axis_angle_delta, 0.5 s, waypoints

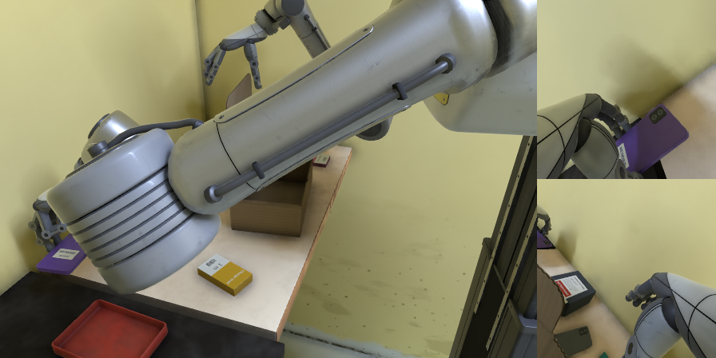R 522 -355 241, 12 8 -99, 97 19 13, 104, tips 9 -10 133, 25 112 135, 7 113 135, -11 113 131. L 703 126 84, 5 18 -98, -100 0 -5, 58, tips 12 -13 134, 26 -87 135, 7 -87 135, -11 -47 60. Base. Camera 257 636 544, 16 -85 -50, -99 -17 -1

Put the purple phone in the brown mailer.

right position: -0.1 0.1 0.0; ring: 0.0 0.0 0.0
left position: -1.3 -0.2 1.0; rotation: -0.91 -0.41 0.01 2.9; gripper: 4.4; thumb: 0.1 -2.0 -0.3; index: -0.2 1.0 -0.1; middle: 0.0 0.9 -0.2; ring: 0.0 0.1 0.0
base: 0.0 0.0 0.0
